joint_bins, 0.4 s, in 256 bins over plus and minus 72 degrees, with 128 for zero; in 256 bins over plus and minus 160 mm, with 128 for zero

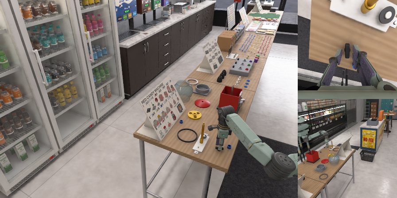R joints -56 104 80 96 75 98 -60, 737 53 41, 0 0 -100, 31 -95 0, 30. Torso joints 567. Base. Camera 599 1104 998, 44 -73 -53, -87 -50 -3

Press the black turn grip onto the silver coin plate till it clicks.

128 127 129 129 129 127 128 63 128 128 128 128
